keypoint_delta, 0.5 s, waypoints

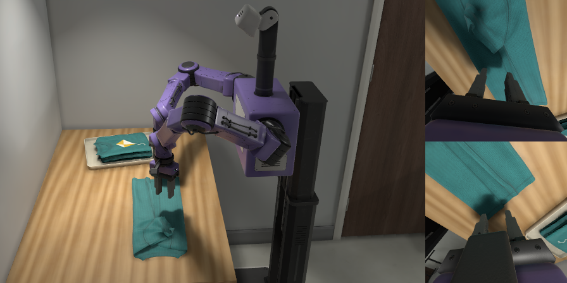R -174 974 1705, 0 100 0, -90 0 44, 40. L -146 970 1483, 1 100 -1, -89 1 45, 40. Base. Camera 1069, 1 46 89, 100 -3 0

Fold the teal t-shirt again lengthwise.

R526523502473499473528499527 L419525633526498530470500476 B500500500
